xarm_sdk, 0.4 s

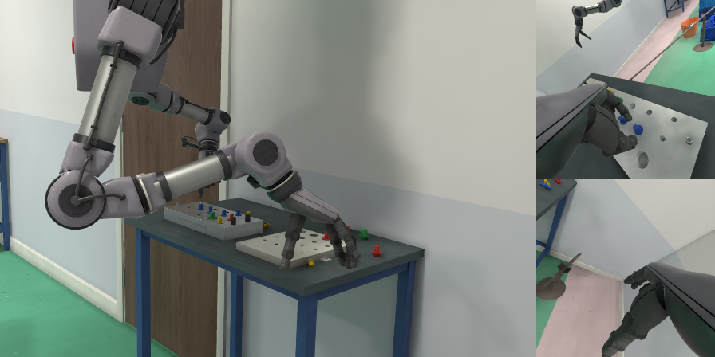R 335 -329 159, 1 -19 -98, 100 8 -1, 96, tips 15 -12 123, 26 105 124, 5 106 125, -16 106 122, -40 102 103. L 234 610 92, -8 0 -100, 0 100 0, 13, tips 15 -27 124, 22 -67 126, 5 -43 74, -11 -40 66, -27 -38 59. Base. Camera 21 -1318 500, 21 96 -18, 98 -21 3
right.set_servo_cartesian([334.8, -328.9, 158.8, -179.5, 10.8, 94.9])
right.set_gripper_position(850)
right.move_thumb(15.0, -12.1, 123.1)
right.move_index(25.9, 105.4, 124.4)
right.move_middle(5.0, 106.3, 125.3)
right.move_ring(-16.1, 106.2, 121.7)
right.move_little(-39.7, 102.0, 103.2)
left.set_servo_cartesian([233.9, 609.9, 92.2, 180.0, -4.6, -179.9])
left.set_gripper_position(119)
left.move_thumb(14.8, -26.5, 124.3)
left.move_index(22.2, -66.7, 125.9)
left.move_middle(5.0, -43.3, 74.4)
left.move_ring(-11.3, -39.8, 65.5)
left.move_little(-27.1, -37.6, 59.2)
base.move(0.0, 0.0, 0.0)

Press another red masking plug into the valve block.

right.set_servo_cartesian([334.8, -328.7, 158.4, -179.5, 10.8, 94.9])
left.set_servo_cartesian([233.9, 609.6, 92.0, 180.0, -4.6, -179.9])
left.set_gripper_position(399)
left.move_thumb(14.8, -4.2, 125.9)
left.move_index(24.7, -91.1, 127.6)
left.move_middle(5.0, -60.2, 107.9)
left.move_ring(-11.6, -39.5, 64.8)
base.move(-0.1, 0.2, 0.0)
